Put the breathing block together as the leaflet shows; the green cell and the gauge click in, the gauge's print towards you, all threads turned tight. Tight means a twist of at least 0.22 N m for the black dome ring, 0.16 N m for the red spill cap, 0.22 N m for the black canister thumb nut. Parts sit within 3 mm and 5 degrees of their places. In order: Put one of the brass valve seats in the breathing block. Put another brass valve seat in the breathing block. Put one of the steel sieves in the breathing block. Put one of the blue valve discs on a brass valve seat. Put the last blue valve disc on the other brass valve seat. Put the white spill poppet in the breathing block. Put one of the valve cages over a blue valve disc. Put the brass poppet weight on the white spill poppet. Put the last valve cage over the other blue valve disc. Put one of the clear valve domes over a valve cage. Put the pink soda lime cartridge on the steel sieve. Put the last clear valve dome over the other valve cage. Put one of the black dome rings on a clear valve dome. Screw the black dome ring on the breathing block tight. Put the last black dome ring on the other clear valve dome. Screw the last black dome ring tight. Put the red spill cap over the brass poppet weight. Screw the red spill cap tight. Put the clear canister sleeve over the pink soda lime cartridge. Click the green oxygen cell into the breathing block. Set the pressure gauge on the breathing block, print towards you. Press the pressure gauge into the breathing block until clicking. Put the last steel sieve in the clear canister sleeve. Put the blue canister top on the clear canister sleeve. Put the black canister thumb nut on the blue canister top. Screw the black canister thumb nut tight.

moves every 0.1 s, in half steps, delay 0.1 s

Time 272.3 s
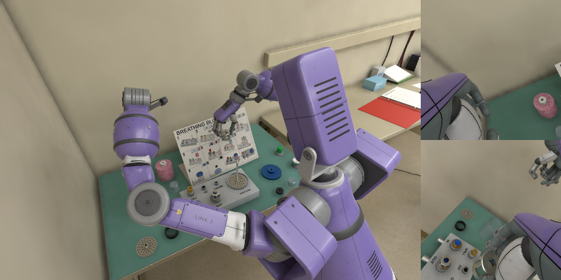C537 R504638438501600500409501458025t514525624i524564625m506564625r490541560e593615463 L430622419500600500564500423012t517472606i517434608m506457574r490459566e457611336

R417540430498478502500m500501501r500499502e407516476
R421550436500478502500t501502500i500499500r500500502e411518472
R427564439500478502500e421530472
R435580445500476500500e427542471
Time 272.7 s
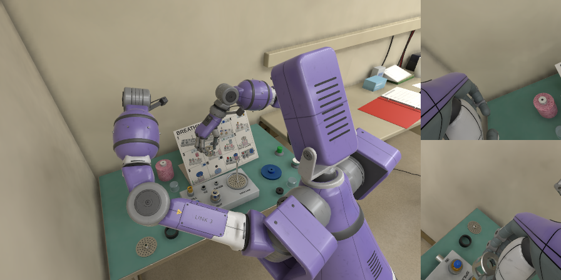C537 R487646423501600500417501444025t515524625i523565626m506565625r490540563e574617458 L430622419500600500564500423012t517472606i517434608m506457574r490459566e457611336

R445592453500476500500t500501499r500500501e439552473
R455600463500478502500e447558475
R465606471500478502500e462564479
R476610480500478502500t500501500e470566481
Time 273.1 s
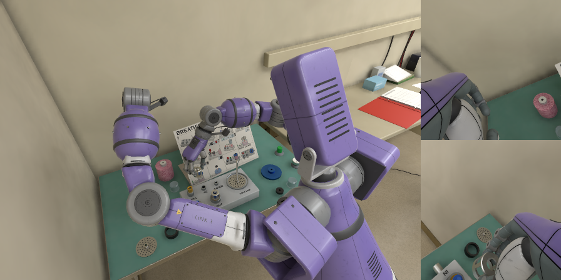C537 R475664413501600500427501431025t515525624i524565626m506565626r490541564e561627452 L430621419500600500564500423012t517472606i517434608m506457574r490459566e457611336

R486612488500478500500e478566482
R492600494500480500500e486558482
R498586496500484500500e490550484
R500560498500488502500e496536490
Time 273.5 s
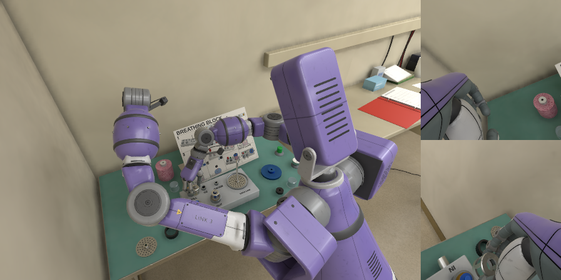C537 R472686410501600500439501421025t515524624i524565626m506565626r490541564e555640448 L430622419500600500564500423012t517472606i517434608m506457574r490459566e457611336

R500534500
R500512500
hold
hold
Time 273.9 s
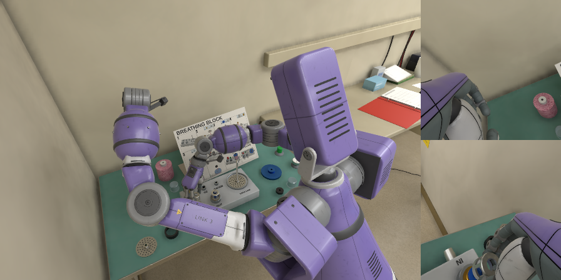C537 R472695410500600500443500418025t515524624i524565626m506565626r490541564e555645446 L430622419500600500564500423012t517472606i517434608m506457574r490459566e457611336

hold
hold
R500512500510500502500
R500524498520500504500
R500532498516500502500
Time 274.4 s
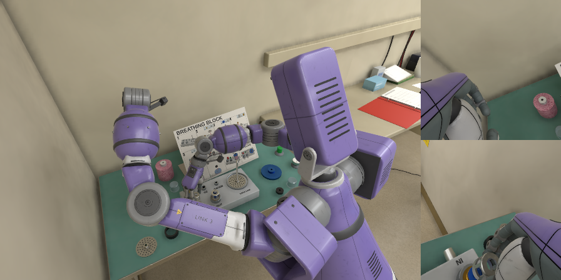C537 R472695410500600503443502418025t515524624i524565626m506565626r490541564e555645446 L430622419500600500564500423012t517472606i517434608m506457574r490459566e457611336

R498532498
R500532500
R500528500
R500516500
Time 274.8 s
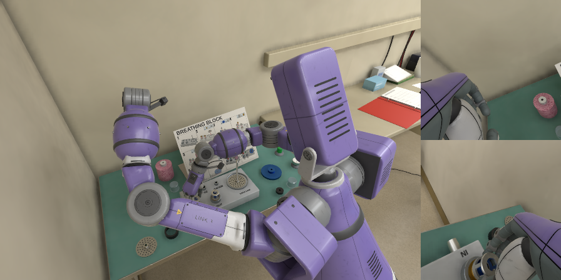C537 R471702410499600510443507418025t515524624i524565626m506565626r490541564e554647445 L430622419500600500564500423012t517472606i517434608m506457574r490459566e457611336

R500506500
hold
hold
Rt500501500
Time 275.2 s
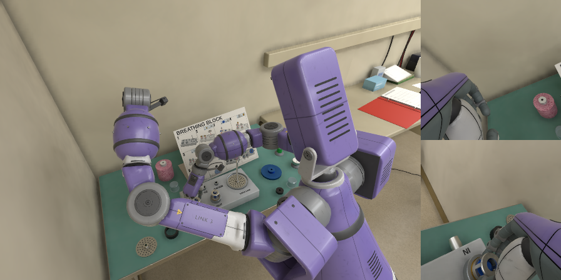C537 R471704410499600510443507418025t515524624i524564626m506565626r490541564e554648445 L430622419500600500564500423012t517472606i517434608m506457574r490459566e457611336

Rt501500500i500501500
Rt500499500m500501500
Rt500498500i500502500m500502500
Rt500497500i500503500m500503500
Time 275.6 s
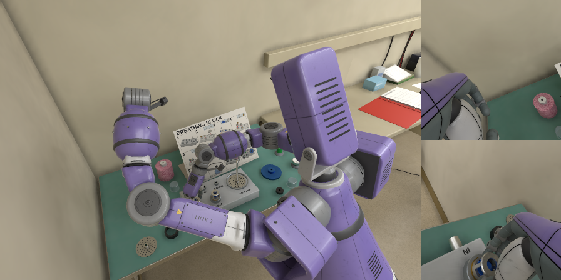C537 R471704410499600509443507418026t515523624i524565625m506565625r490541564e554648445 L430622419500600500564500423012t517472606i517434608m506457574r490459566e457611336

Rt500497500i500504500m500504500
Rt500492500i500513500m500512500r500500501
Ri500516500m500515500
Rt500497500i500511500m501514500r500500501
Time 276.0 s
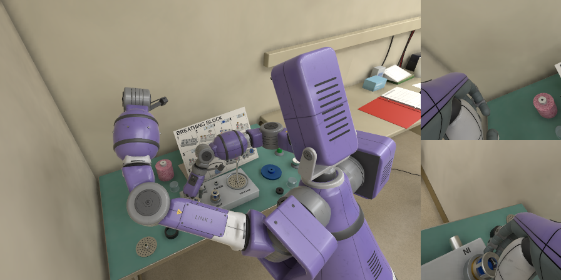C537 R472704410499600510443507418041t515518625i524574625m506573625r490541565e554648445 L430622419500600500564500423012t517472606i517434608m506457574r490459566e457611336

Ri500502500m501503500
R500488500i500497500m500498500r500500501
R500468500m500496500
R514456504500496500500e510472516
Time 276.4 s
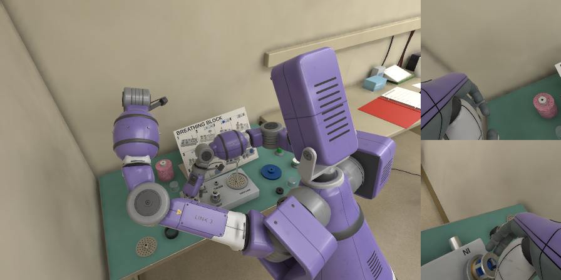C537 R471703410499600510443507418048t515516624i524579625m506579625r490541566e554648445 L430622419500600500564500423012t517472606i517434608m506457574r490459566e457611336

R540460513500488500500e531476529
R570474523500478500500e553488541
R591492530498470500500e567504545
R599508532496466498500e573512543
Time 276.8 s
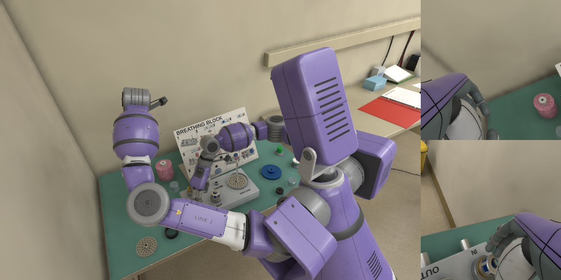C537 R481695413497599510452507413046t515516625i524578625m506578625r490541566e560643451 L430621419500600500564500423012t517472606i517434608m506457574r490459566e457611336

R605512534496462498500
R603510532498462498500
R605510532498462498500
R603510532498464496500
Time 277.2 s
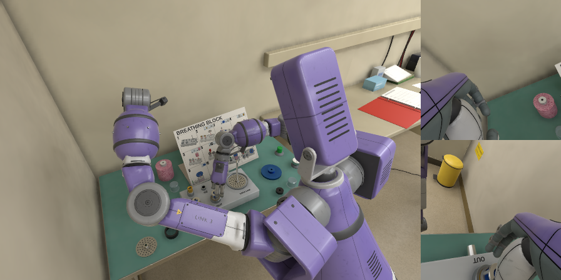C537 R502697420495600507475506403046t515516625i524578625m506578625r490541566e575646459 L430622419500600500564500423012t517472606i517434608m506457574r490459566e457611336

R605510534496462496500e572502521
R607512534498462496500e572498517
R603512532498464496500e570498513
R605512532498462496500e572500509
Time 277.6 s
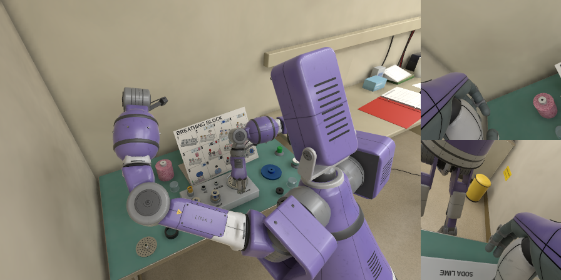C537 R523699427495600505501505400046t515516625i524578625m506578625r490541566e590647463 L430622419500600500564500423012t517472606i517434608m506457574r490459566e457611336

R603512532498464496500e568500505
R605510534498464496500e570496503
R603510532498464496500e568494501
R603510532498462496500
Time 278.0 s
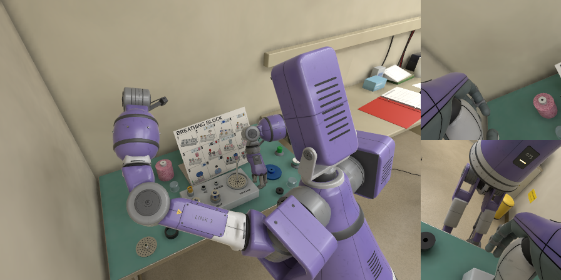C537 R544701433496600502527503404046t515516625i524578625m506578625r490541566e605646465 L430622419500600500564500423012t517472606i517434608m506457574r490459566e457611336

R603510532500462496500
R603512534500462496500
R603512532500464496500
R599510532500466496500
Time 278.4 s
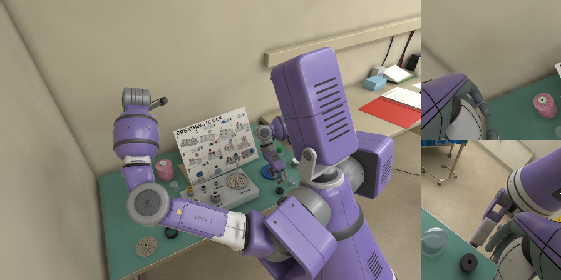C537 R565703440497600501551502414046t515516625i524578625m506578625r490541566e620645464 L430622419500600500564500423012t517472606i517434608m506457574r490459566e457611336

R595508530500466496500e564484483
R581514524500470496500t500495500i500505500m500505500
R554522517500478498500
R528524509500488498500
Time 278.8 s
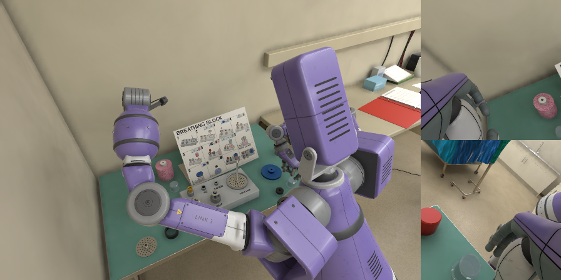C537 R583706446499600500569501427051t515514625i524580625m506580625r490541566e633643460 L430621419500600500564500423012t517472606i517434608m506457574r490459566e457611336

R510514504i500501500
hold
hold
hold
R500510498
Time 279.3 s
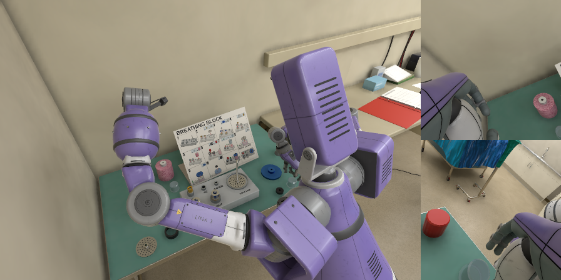C537 R585708446500600500571500430056t515511625i524582625m506582625r490541566e635644459 L430622419500600500564500423012t517472606i517434608m506457574r490459566e457611336

R500522496
R500532494
R500536496502500498500
R502534498
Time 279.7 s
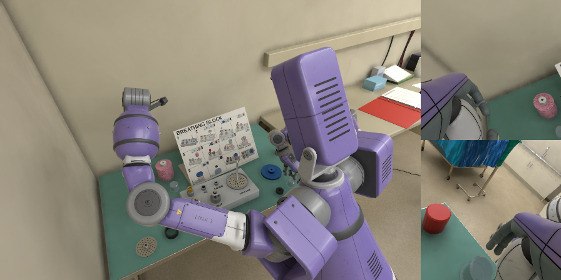C537 R585713446500600500571500430056t515511625i524582625m506583625r490541566e634645459 L430622419500600500564500423012t517472606i517434608m506457574r490459566e457611336

R502528500500500500500
R500518500
hold
hold
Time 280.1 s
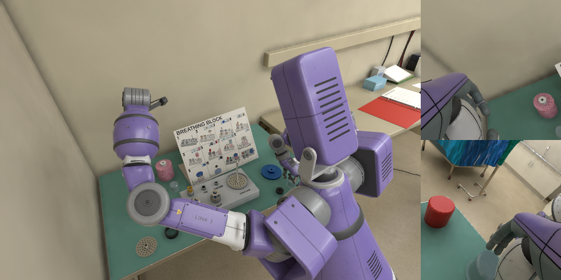C537 R585718446500600500571500430056t515511625i524582625m506583625r490541566e633648459 L430622419500600500564500423012t517472606i517434608m506457574r490459566e457611336

Rt500503500i500497500m500497500
Rt500505500i500495500m500495500
Rt500505500i500495500
Rt500504500i500495500m500495500
Rt500504500i500495500m500495500
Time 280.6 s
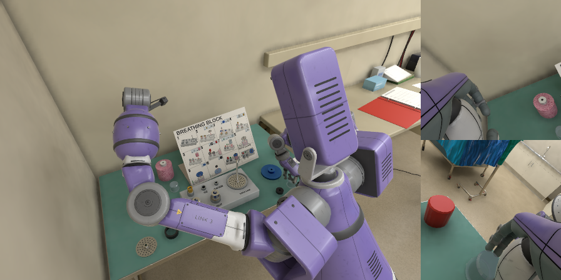C537 R585718446500600500571500430048t515515625i524578625m506578625r490541566e633648459 L430622419500600500564500423012t517472606i517434608m506457574r490459566e457611336

Rt500504500i500495500m500495500
Rt500504500i500495500m500495500
Rt500501500i500499500m500495500
Ri500499500m499500500
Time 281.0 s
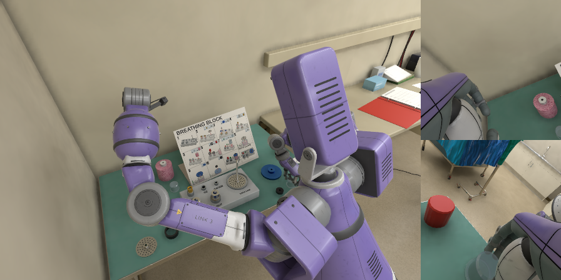C537 R585718446500600500571500430039t515519625i524573626m506573625r490541566e633648459 L430622419500600500564500423012t517472606i517434608m506457574r490459566e457611336

Rt500506499i500497499m500499499r500500499
Rt501510498i500495499m500498499r500500497
Rm500497499
R500496500i499495499m500496499r500500497
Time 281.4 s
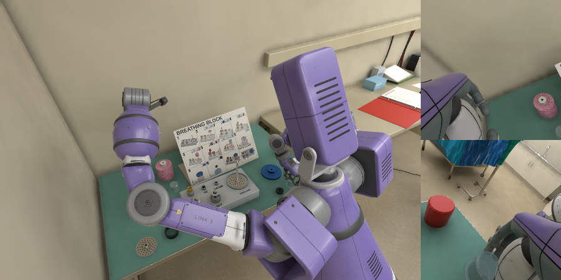C537 R585718446500600501571500430037t515520624i524572625m506572625r490541564e633648459 L430622419500600500564500423012t517472606i517434608m506457574r490459566e457611336

R498478500500504500500r500500497
R494458496500510500500t501509499
R476442484500520500500r500500497
R451438469500528500500i499494499
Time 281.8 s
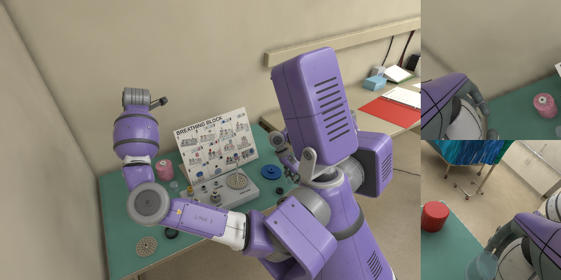C537 R584712445500600501568500427037t515520624i524572625m506571625r490541561e634646459 L430622419500600500564500423012t517472606i517434608m506457574r490459566e457611336

R427446453500534500500r500501497e456490517
R415462446500536500500t501511498m500496499e442496519
R409472444500536500500t501512498i499493499m500495499r500501498e434500519
R403472444498536500500r500501498
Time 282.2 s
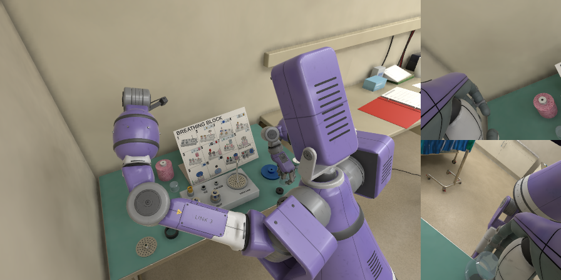C537 R570702435500600501549501413037t515520624i524572625m506571625r490542557e627644462 L430622419500600500564500423012t517472606i517434608m506457574r490459566e457611336

R401472450498536500500
R399474458498536500500r500501499
R395474464500536502500
R395474472500536502500e424494502
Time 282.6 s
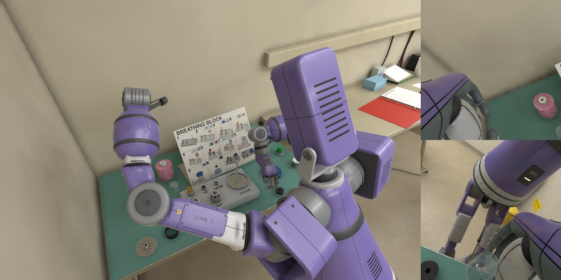C537 R549697425501600500525500403036t515520624i524572625m506571625r490543556e611645465 L430622419500600500564500423012t517472606i517434608m506457574r490459566e457611336

R392474478500536502500e424488500
R390476484500536502500e424490496
R388478490500536502500e424492492
R388478496500536502500e426490487
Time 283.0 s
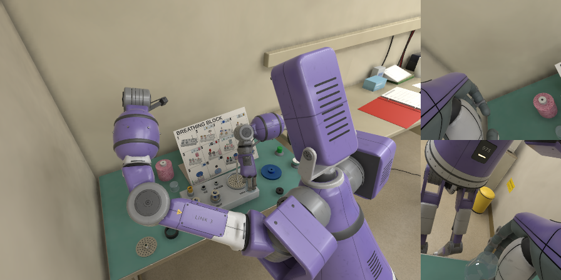C537 R527691421501600500500500400036t515520624i524572625m506571625r490543556e595644465 L430622419500600500564500423012t517472606i517434608m506457574r490459566e457611336

R388478500500536502500e428488483
R388478500502536502500e428486481
R392480500502534502500e430486477
R402486500502532502500e438488477
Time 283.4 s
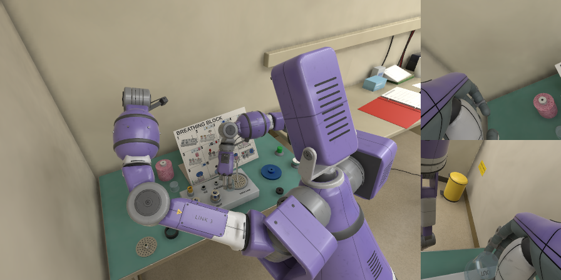C537 R505687420501600500475500403036t515520624i524572625m506571625r490543556e580641461 L430622419500600500564500423012t517472606i517434608m506457574r490459566e457611336

R428500501500526502500e458496481
R458520503500520502500
R480518502
R494510502
